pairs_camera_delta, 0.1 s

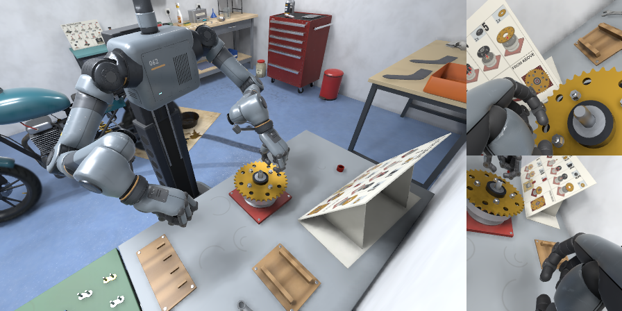R -140 161 556, 6 75 66, 100 -5 -3, 7, tips 17 30 108, 25 63 109, 6 44 74, -13 40 67. L 140 41 769, 6 75 65, -69 -44 57, 9, tips 17 -29 108, 25 -64 109, 6 -44 75, -13 -40 66. Base. Camera 668, -6 -75 -66

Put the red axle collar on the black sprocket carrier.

R: position x=+0 y=+0 z=+0 grip=+1 thumb thumb_x=+0 thumb_y=+0 thumb_z=+0 index index_x=+0 index_y=+0 index_z=+0 middle middle_x=+0 middle_y=+0 middle_z=+0 ring ring_x=+0 ring_y=+0 ring_z=+0 | L: position x=-2 y=-23 z=-20 rotation rx=+0.1 ry=+0.0 rz=+0.0 grip=+1 thumb thumb_x=+0 thumb_y=+1 thumb_z=+0 index index_x=+0 index_y=+0 index_z=+0 middle middle_x=+0 middle_y=+0 middle_z=-1 ring ring_x=+0 ring_y=+0 ring_z=+0 | base forward=+0 left=+0 turn_left=+0.0
